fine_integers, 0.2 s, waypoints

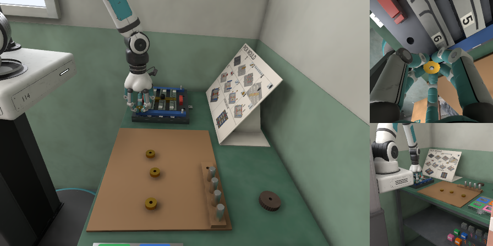R 389 215 56, 0 0 -100, 19 -98 0, 23, tips 0 -19 145, 18 -9 145, 14 15 145, -8 18 145, -19 -4 145. Base. Camera 601 -517 502, -3 83 -56, 99 9 8
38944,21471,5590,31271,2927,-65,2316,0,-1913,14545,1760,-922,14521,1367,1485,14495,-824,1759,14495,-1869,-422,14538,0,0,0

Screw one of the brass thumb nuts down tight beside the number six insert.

39065,21440,5750,31298,2056,-11,857,0,-207,13549,-292,830,12922,-585,-115,12998,-40,-659,12995,905,-586,12836,-17,3,-1
